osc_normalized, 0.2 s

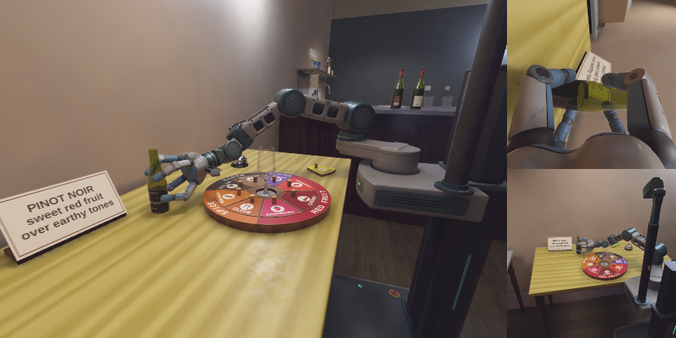R 734 409 87, 47 86 -18, 68 -23 69, 68, tips 0 -47 158, 36 0 158, 0 40 158, -51 0 157. Base. Camera 273 949 342, 30 -90 -31, -95 -31 0

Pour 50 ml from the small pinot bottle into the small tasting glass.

[0.000, 0.000, 0.000, 0.000, 0.000, 0.000, 0.42, 0.000, 0.076, -0.017, -0.078, 0.000, -0.036, 0.000, -0.108, -0.036, 0.103, 0.000, -0.018, 0.000, 0.000, 0.000]
